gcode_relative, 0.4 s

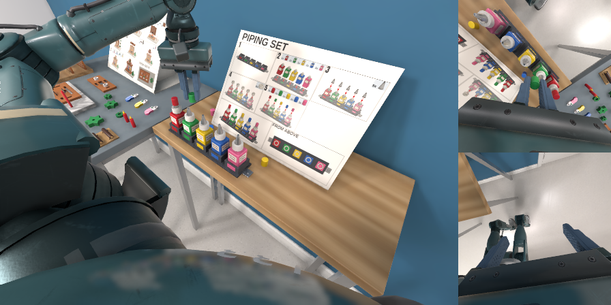R 287 -326 242, 0 0 -100, 0 -100 0, 110. L 376 440 167, 0 0 -100, -57 82 0, 18. Base. Camera 89 54 431, 52 47 -72, 67 -75 0

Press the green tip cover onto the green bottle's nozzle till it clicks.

T2 G91 G1 X0.7 Y19.8 Z-19.7 A0.0 B0.0 C0.0 S0.0
